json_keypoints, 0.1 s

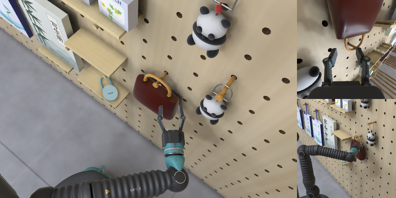R 507 -78 871, 77 64 0, -64 77 -6, 55. Camera 151 -195 1734, 36 21 -91, 61 -79 5
{"arm": {"points": [414.5, -154.9, 870.5, 530.7, -107.1, 872.9, 482.9, -49.4, 868.5]}}

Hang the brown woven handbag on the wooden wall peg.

{"arm": {"points": [386.2, -177.1, 871.0, 507.6, -135.7, 873.9, 449.9, -65.7, 868.6]}}
